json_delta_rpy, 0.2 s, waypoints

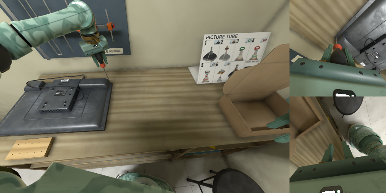R 354 -329 967, -1 1 -100, -100 0 1, 30. L 609 334 922, 5 2 -100, -71 70 -2, 35. Base. Head 11 53. Camera 183 14 1261, 59 12 -80, 20 -98 0

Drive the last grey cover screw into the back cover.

{"right": {"position": {"x": 0.8, "y": 0.5, "z": 0.6}, "rotation": {"roll": 0.3, "pitch": 0.0, "yaw": 0.2}}, "left": {"position": {"x": 1.2, "y": 4.3, "z": -6.0}, "rotation": {"roll": 4.2, "pitch": 4.8, "yaw": -56.1}, "grip": 0.00}, "base": {"forward": 0.0, "left": -0.1, "turn_left": 0.0}}
